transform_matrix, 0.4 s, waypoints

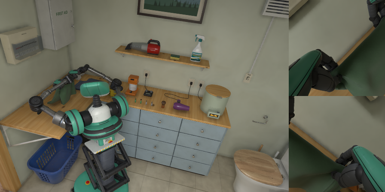R 701 -24 1063, 23 21 -95, 71 64 31, 4, tips 16 41 123, 19 60 125, 4 60 125, -13 55 122, -28 56 109. L 591 125 1063, 29 11 -95, -89 -33 -31, 3, tips 16 -42 122, 19 -62 126, 3 -59 125, -13 -55 123, -28 -56 109. Base. Camera -1049 586 2011, 62 -58 -52, -63 -77 10
right matrix: -0.668 0.707 0.232 0.701 0.744 0.635 0.208 -0.024 0.000 0.311 -0.950 1.063; gripper: 0.004; thumb: 0.016 0.041 0.123; index: 0.019 0.060 0.125; middle: 0.004 0.060 0.125; ring: -0.013 0.055 0.122; little: -0.028 0.056 0.109
left matrix: 0.343 -0.894 0.288 0.591 -0.939 -0.326 0.107 0.125 -0.001 -0.307 -0.952 1.063; gripper: 0.003; thumb: 0.016 -0.042 0.122; index: 0.019 -0.062 0.126; middle: 0.003 -0.059 0.125; ring: -0.013 -0.055 0.123; little: -0.028 -0.056 0.109
base: 0.000 0.000 0.000

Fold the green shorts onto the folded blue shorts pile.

right matrix: -0.663 0.682 0.308 0.694 0.749 0.605 0.270 -0.030 -0.002 0.410 -0.912 1.100; gripper: 0.000; thumb: 0.020 0.070 0.108; index: 0.020 0.040 0.118; middle: 0.005 0.050 0.121; ring: -0.013 0.054 0.121
left matrix: 0.342 -0.860 0.380 0.583 -0.940 -0.313 0.138 0.120 0.000 -0.404 -0.915 1.098; gripper: 0.000; thumb: 0.020 -0.070 0.107; index: 0.020 -0.040 0.117; middle: 0.004 -0.049 0.121; ring: -0.012 -0.053 0.122
